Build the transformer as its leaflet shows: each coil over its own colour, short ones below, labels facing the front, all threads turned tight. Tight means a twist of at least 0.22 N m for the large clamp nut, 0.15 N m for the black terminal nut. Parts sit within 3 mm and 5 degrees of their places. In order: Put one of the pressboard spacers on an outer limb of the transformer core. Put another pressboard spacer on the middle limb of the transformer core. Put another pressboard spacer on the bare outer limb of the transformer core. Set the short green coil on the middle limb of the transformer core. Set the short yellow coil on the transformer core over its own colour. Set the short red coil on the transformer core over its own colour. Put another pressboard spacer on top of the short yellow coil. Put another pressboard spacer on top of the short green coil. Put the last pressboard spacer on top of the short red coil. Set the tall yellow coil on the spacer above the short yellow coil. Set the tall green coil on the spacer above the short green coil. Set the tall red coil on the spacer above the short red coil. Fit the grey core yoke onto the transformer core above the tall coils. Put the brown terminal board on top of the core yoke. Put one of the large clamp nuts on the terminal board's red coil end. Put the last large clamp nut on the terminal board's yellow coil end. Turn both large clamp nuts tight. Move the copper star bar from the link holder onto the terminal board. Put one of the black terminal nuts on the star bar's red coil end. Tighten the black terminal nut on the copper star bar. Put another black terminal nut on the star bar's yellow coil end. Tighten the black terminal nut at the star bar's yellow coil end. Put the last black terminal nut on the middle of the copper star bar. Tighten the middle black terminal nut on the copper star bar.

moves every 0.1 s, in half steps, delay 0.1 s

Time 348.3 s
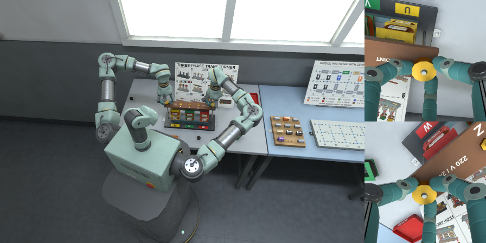C554 R541746458500600500479500598022t500481646i514507644m485517646e575694396 L470746467500600500415500447023t500518645i513483645m481498645e401673470

Ri474497486m521469480 Lt499479489i483532482m535497481
Lt499479489i484533482m535496481
Rt500512494i488496494m513483491 L503494497t499489495i487516491m519502491
Rt500501500i500499500m501500500 Lt500500499i499500500m500501500
Rt500499500i501501500m499501500 Lt500501500i501499500m499499500
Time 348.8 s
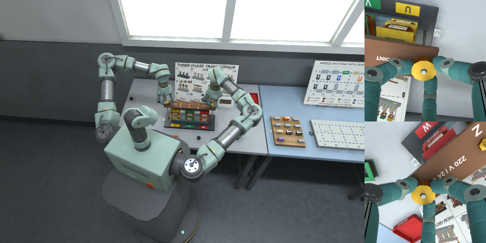C554 R541745458500600500479500598023t500480646i514508644m484516646e575694396 L470746467500600500416501446023t500519645i513483645m481499645e401673470

Rt500498500i501502500m498501500 Lt500502500i503499500m498498500
R504498498t500497499i502502499m497501499 Lt500502500i504499500m498497500
Rt500492500i507505500m492501500 Lt500507500i508499500m494493500
Rt500490500i511507501m490500500 Lt500508501i508501501m493491501
